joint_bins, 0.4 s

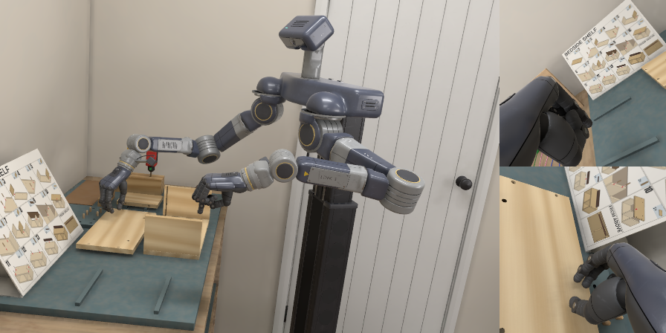R joints 37 52 -63 67 55 -61 -16, 614 -181 85, -3 0 -100, 84 55 -3, 20, tips 15 29 124, 24 64 125, 6 64 125, -10 40 66, -22 39 59. L joints 105 74 -93 121 82 -34 -8, 443 310 256, 39 -14 -91, -86 31 -42, 0, tips 21 -44 80, 18 -48 125, 6 -44 74, -10 -40 66, -22 -39 60. Torso joints 684. Base. Camera 749 1420 678, -34 -90 -25, -94 33 10

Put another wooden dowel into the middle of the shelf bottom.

86 157 144 46 130 155 141 52 128 128 128 128 128 128 128 128 128 128 128 128 128 128 128 128 128 128 128 128 128 128 0 128 128 128 128 128 128 128 128 128 128 128 128 128 128 128 128 128 128 128
